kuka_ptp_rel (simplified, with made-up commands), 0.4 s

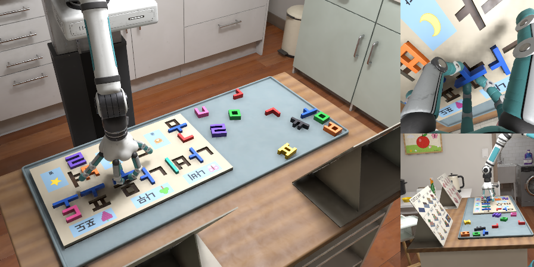R joints 10 54 95 1 31 -16, 603 -89 850, 0 1 -100, 99 11 0, 32, tips 0 -24 147, 105 -34 135, 14 19 146, -14 19 147, -108 -35 133. Torso joints 785. Base. Camera 1432 -268 1698, -68 35 -65, 45 89 1

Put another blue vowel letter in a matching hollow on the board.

PTP_REL {A1 0.01, A2 0.71, A3 -0.44, A4 0.00, A5 -0.28, A6 0.00}
GRIP(28.2)
